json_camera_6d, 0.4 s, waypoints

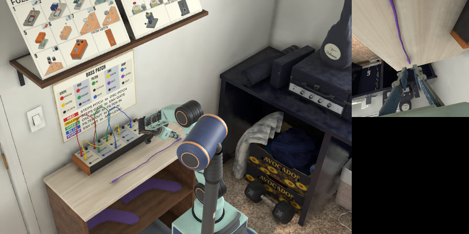R -5 96 2255, 50 20 84, -72 -45 53, 20. Base. Camera 1532, 1 -78 -62
{"arm": {"position": [-0.005, 0.096, 2.255], "rotation": [-0.481, 0.873, 0.084, -0.719, -0.447, 0.532], "gripper": 0.020}, "base": [0.000, 0.000, 0.000]}

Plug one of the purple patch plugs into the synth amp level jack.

{"arm": {"position": [-0.004, 0.098, 2.258], "rotation": [-0.484, 0.871, 0.081, -0.718, -0.449, 0.532], "gripper": 0.020}, "base": [0.000, 0.000, 0.000]}
